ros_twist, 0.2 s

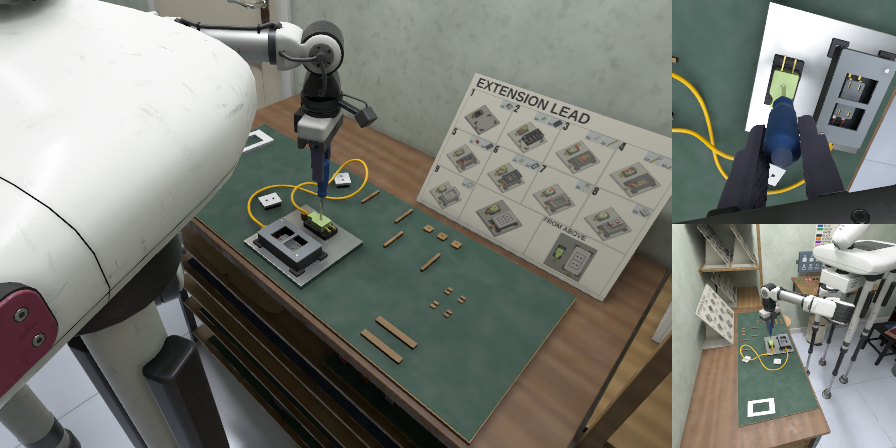R 629 -77 169, 0 1 -100, -100 -7 0, 22. Base. Camera -12 -348 636, 71 26 -65, 37 -93 2

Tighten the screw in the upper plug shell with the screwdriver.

twist: {linear: {x: 0.000, y: 0.000, z: 0.000}, angular: {x: 0.00, y: 0.00, z: 0.00}}
gripper: {position: 0.013}
cmd_vel: {linear: {x: 0.000, y: 0.000}, angular: {z: 0.00}}
